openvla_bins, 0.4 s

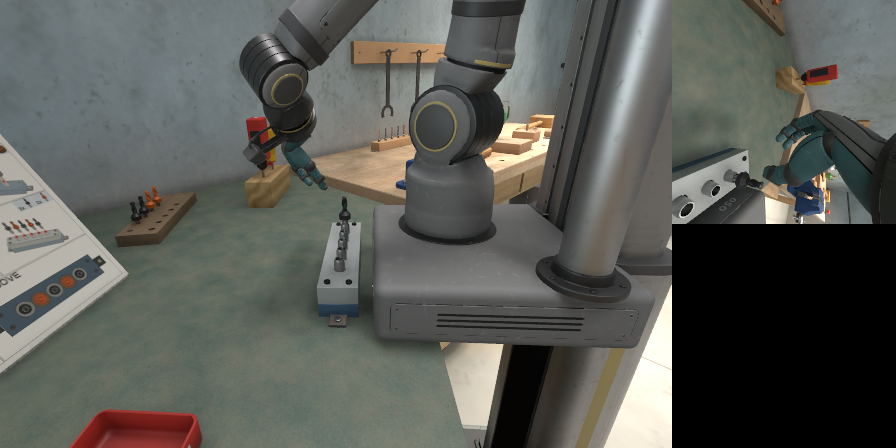R -35 -74 580, 49 69 53, -42 -34 84, 35, tips 12 15 104, 21 63 106, 5 63 106. Base. Camera 1167, -4 -92 -39

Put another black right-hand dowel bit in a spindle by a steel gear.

127 119 124 128 128 128 112 128 128 128 128 128 128 128 128 128 128 128 128
